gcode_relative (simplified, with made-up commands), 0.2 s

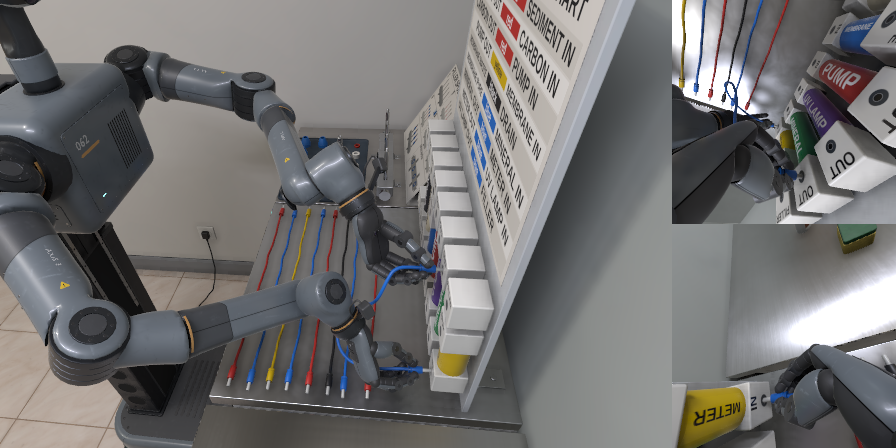R 738 -261 78, 87 23 -44, -15 -72 -67, 4, tips 16 39 122, 25 59 124, 6 61 125, -13 54 121. L 744 -184 273, 87 -49 -9, 18 14 97, 3, tips 14 -37 124, 24 -57 126, 6 -56 125, -13 -50 119. Base. Camera 667 -664 791, -10 74 -67, 99 11 -3

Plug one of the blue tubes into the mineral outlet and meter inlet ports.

T1 G91 G1 X0.0 Y0.0 Z0.0 A0.0 B0.0 C0.0 S0.0
T2 G91 G1 X3.7 Y-0.1 Z0.0 A0.0 B0.0 C0.0 S0.0
